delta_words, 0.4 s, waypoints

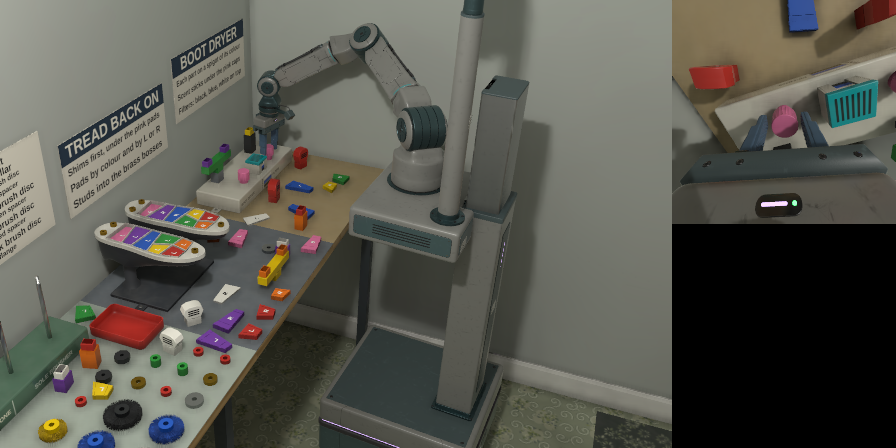R -192 1085 2246, -3 100 -2, -54 -3 -84, 47. Base. Camera 1174, 2 52 85, 100 -3 0

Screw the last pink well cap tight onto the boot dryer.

R left 1 up 2 tipnear 1 cw 27 tipright 1 B500500500
